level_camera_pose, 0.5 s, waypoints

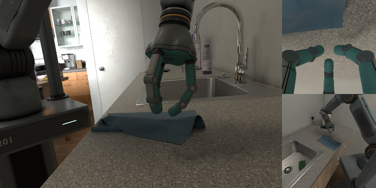R 32 99 330, -24 93 -29, 37 -19 -91, 21, tips 0 -18 146, 16 9 147, -16 9 147. Camera 1083, -2 21 98, 100 9 0
R508525333476593471537481409021t500500500i500500500m500500500

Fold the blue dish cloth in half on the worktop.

R508528333476593471537481409048t500485500i513507500m487508500
